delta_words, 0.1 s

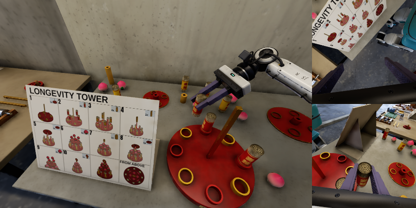R 158 335 362, -79 59 -19, -24 -1 97, 35. L -344 159 90, 0 100 0, 64 0 -77, 128. Base. Head -10 43. Camera 492, 0 69 73, 100 0 0

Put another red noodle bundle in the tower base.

R left 24 near 39 ccw 10 close 35 L right 0 B500500500
